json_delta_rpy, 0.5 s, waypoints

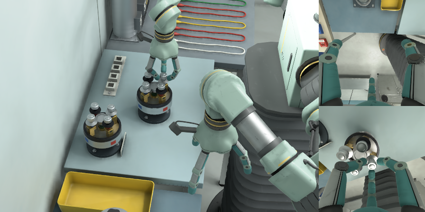R 459 -103 157, -1 0 -100, -86 -51 1, 28, tips 0 -22 146, 19 11 146, -19 11 146. L 329 412 329, 0 0 -100, 45 -89 0, 142, tips 0 82 147, 71 -41 147, -71 -41 147. Base. Camera 429 1178 1266, 2 -71 -70, -100 -5 2

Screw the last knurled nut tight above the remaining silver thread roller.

{"right": {"position": {"x": -0.3, "y": 0.2, "z": 0.1}, "rotation": {"roll": 0.1, "pitch": -0.2, "yaw": 74.0}, "thumb": {"thumb_x": 0.0, "thumb_y": -0.1, "thumb_z": 0.0}, "index": {"index_x": -0.6, "index_y": -0.3, "index_z": 0.0}, "middle": {"middle_x": -0.1, "middle_y": 0.1, "middle_z": 0.0}}, "left": {"rotation": {"roll": 0.1, "pitch": 0.0, "yaw": 0.0}}, "base": {"forward": 0.0, "left": 0.1, "turn_left": 0.0}}
